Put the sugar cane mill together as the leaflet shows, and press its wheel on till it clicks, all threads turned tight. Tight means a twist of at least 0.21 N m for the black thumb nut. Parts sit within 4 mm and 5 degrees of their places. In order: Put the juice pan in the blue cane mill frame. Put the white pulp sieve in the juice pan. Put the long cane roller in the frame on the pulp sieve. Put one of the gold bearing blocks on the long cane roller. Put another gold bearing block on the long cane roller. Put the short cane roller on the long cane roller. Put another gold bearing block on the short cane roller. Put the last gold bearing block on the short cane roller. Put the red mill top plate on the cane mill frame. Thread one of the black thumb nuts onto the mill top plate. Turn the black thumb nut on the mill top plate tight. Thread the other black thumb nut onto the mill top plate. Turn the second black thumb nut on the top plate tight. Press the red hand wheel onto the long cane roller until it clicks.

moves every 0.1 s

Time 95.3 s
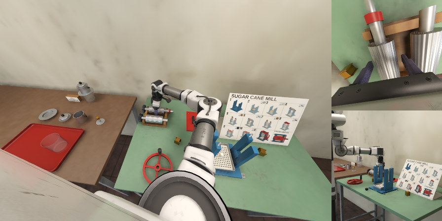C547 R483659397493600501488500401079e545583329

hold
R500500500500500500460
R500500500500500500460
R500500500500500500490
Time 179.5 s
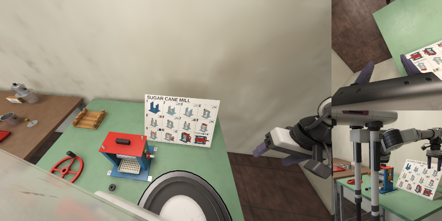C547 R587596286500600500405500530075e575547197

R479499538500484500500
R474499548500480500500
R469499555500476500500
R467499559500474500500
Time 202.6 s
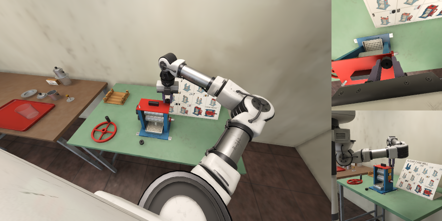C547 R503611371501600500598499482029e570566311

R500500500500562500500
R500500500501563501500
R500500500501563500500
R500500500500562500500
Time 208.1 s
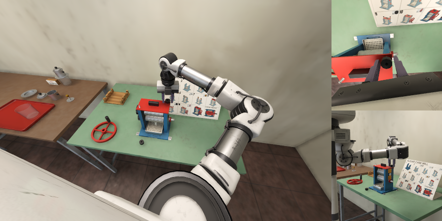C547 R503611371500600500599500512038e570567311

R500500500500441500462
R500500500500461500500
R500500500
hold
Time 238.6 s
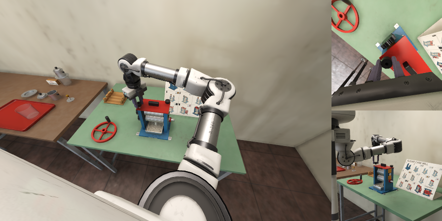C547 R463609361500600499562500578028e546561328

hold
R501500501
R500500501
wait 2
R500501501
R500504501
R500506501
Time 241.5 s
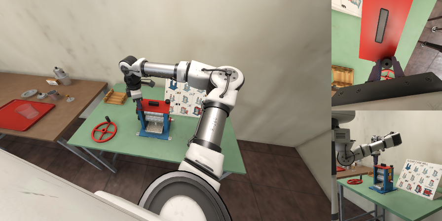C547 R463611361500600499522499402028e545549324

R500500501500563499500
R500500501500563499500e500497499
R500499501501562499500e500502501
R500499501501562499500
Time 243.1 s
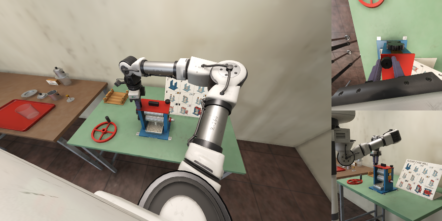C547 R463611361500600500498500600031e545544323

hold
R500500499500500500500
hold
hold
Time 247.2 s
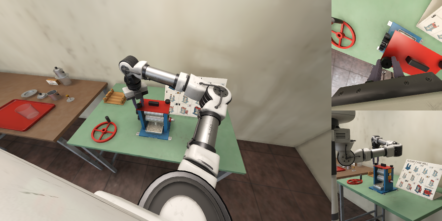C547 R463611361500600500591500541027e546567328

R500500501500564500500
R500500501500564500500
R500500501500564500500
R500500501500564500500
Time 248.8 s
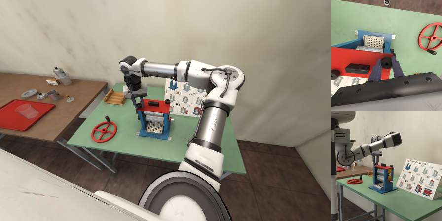C547 R463611361500600499400500491027e545548324

R500499502501564499500e501501500
R500499502500564499500
R500499502500564499500e499501501
R501499502500564499500e500500500
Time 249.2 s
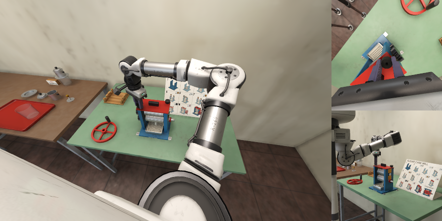C547 R463611361500600499429500571027e545548324

R501499502500563499500
R501499501500560499511
R500499501500540499500
hold
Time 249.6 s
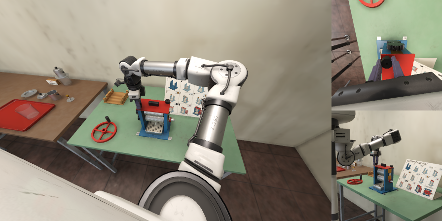C547 R463611361500600500497500600029e545544323

R501499501500504500500
hold
hold
hold
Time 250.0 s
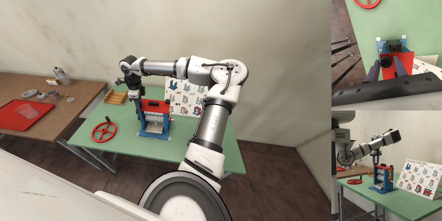C547 R463610361500600500500500600038e545544323

R500500500500476500500
R500500500500452500500
R500500500500438500500
R500500500500438500500e502519506
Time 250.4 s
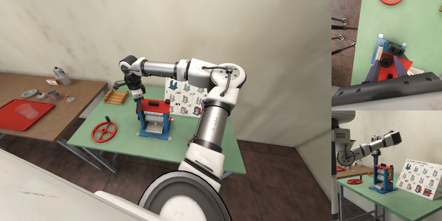C547 R463610361500600499450500587038e545548324

R499500500500438500500
R499500500500438500500
R500500500501437500500
R501501500501437500500
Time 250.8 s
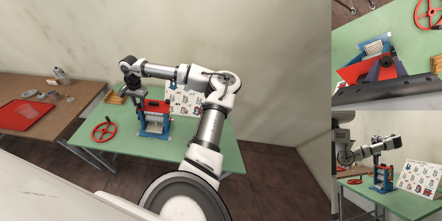C547 R463610361500600500402500517038e546554326

R500500500500438500500
R500500500500438500500
R500500500500438500500
R500500500500438500500
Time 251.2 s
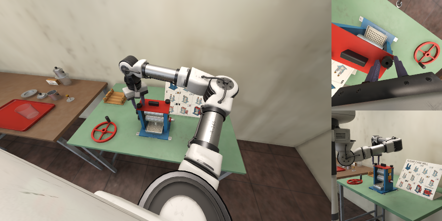C547 R463610361500600500423500436038e547559327

R500500500500438500500e500514503
R500501500500437500500
R500500500500437500500
R500500500500438500500
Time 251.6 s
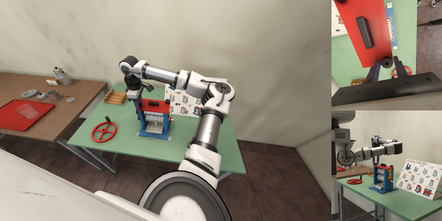C547 R463611361500600500500500400038e547564328

R500500500500438500500
R500500500500438500500
R500500500500437500500
R500500500500437500500e499497500
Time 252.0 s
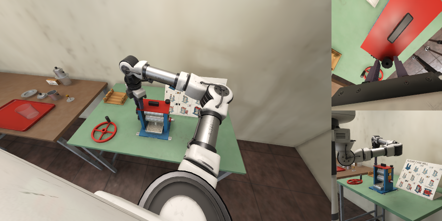C547 R463610361499600500576500435038e546567328

R500500500500438500500
R500500500500438500500
R500500500500438500500
R500500500500438500500
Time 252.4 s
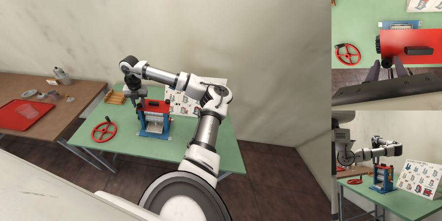C547 R463610361500600500599500516038e546567328

R500500500500438500500
R500500500500441500462
R500500500500461500500
hold
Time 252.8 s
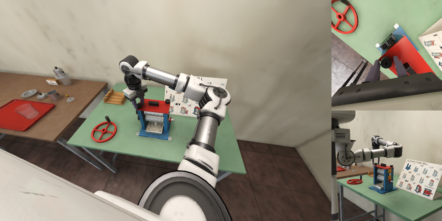C547 R463610361500600499561501579038e546569329

hold
R500500500500500500500
hold
R500500501500504500500
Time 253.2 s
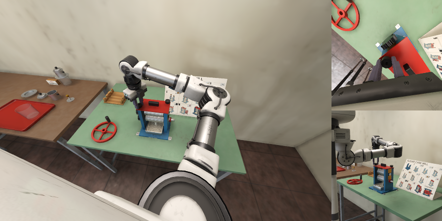C547 R463610361500600499559501581027e546569329

R500500501500524500500
R500500501500547500500
R501500501500560500500
R500500501500563500500
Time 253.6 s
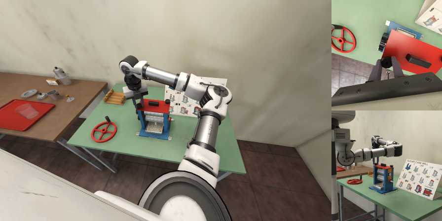C547 R463611361499600499595501531027e546567328

R500500501500564500500
R500500501500564500500
R500500501500563500500
R500500501500563500500
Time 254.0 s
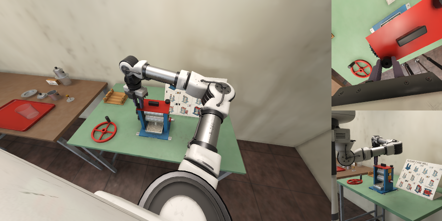C547 R463611361499600500585500447027e547564328

R500500501500564500500
R500500501500564500500
R500500501500563500500
R500500501500563500500e500491498
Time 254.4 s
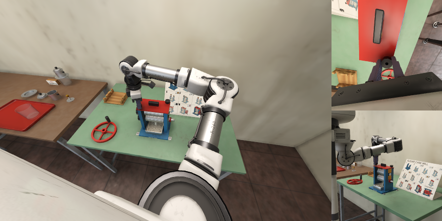C547 R463611361499600500515500401027e547559327

R500500501500564500500
R500500501500564500500
R500499501500563500500
R500499502500563500500
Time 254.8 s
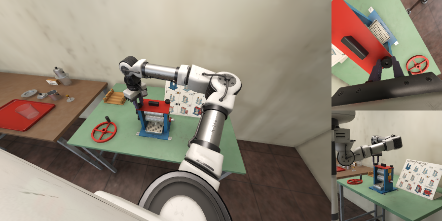C547 R463611361500600500442500418027e547555326

R500499502500564500500
R500499502500564500500
R500499502500564500500
R500499502500563500500e499493498
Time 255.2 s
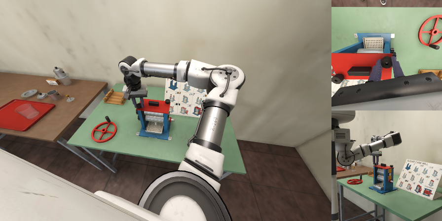C547 R463611361500600500400500503027e545548324

R500499502500563500500e501501500
R500499502500564500500
R500499502500564500500e501501500
R500499502500564500500e501501500
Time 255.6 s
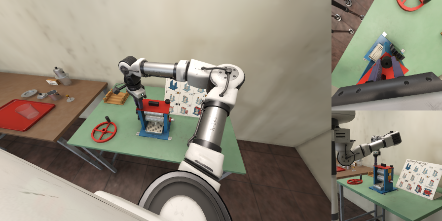C547 R463611361500600499437501578027e545548324

R501499502500563500500
R501499502500560500511
R501499501500540500500
hold
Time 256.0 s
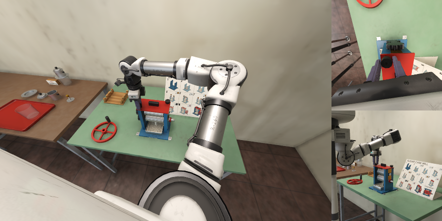C547 R463611361500600499497501600032e545545323

hold
R500500501500501500500
hold
hold
hold
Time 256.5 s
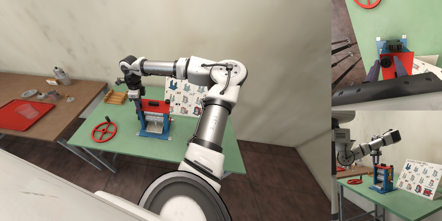C547 R463611362500600499501501600038e545544323

R500500499500476500500
R500500499500451500500
R500500500500438500500e504520506
R500500500500438500500
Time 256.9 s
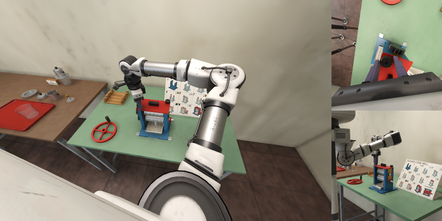C547 R463611361500600499450501586038e545549324

R500500500500438501500
R500500500500438501500
R500500500500438500500
R500500500500438500500
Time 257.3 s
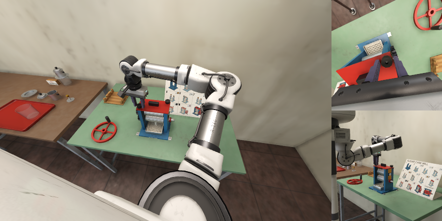C547 R463611361500600499402500518038e546555326

R499500500500437500500
R500500500500437501500
R500501500500438501500e500514503
R501500500500438500500
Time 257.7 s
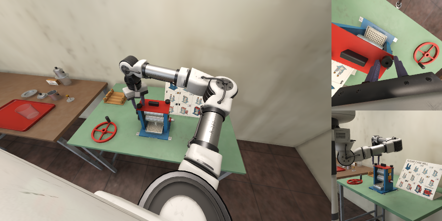C547 R463611361500600499423499436038e547560327

R500500500500438500500
R500500500500438500500
R500500500500438501500
R500500500500437501500e500512502
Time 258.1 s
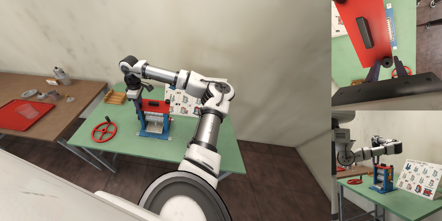C547 R463611361500600499499499400038e546564328

R500500500500437500500
R500500500500438500500
R500500500500438500500e500493499
R500500500500438500500
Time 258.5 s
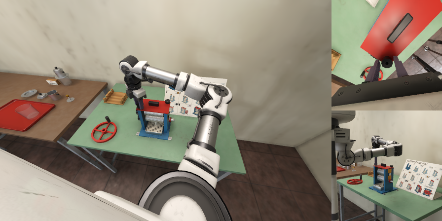C547 R463611361500600499576500435038e546566328

R500500500500438500500
R500500500499437501500
R500500500500437500500
R500500500500438500500e499491499
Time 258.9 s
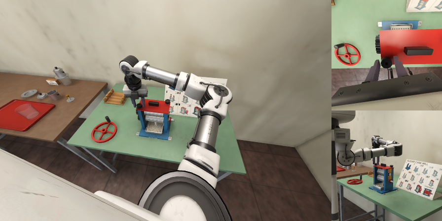C547 R463611361500600499599500516038e546567328

R499500500500438500500
R500500500500442500462
R500501500500461501500
hold
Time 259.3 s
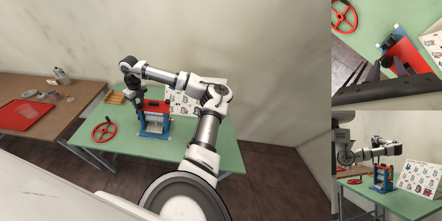C547 R463611361500600500564500577038e546566328

hold
hold
hold
R501499501500504499500
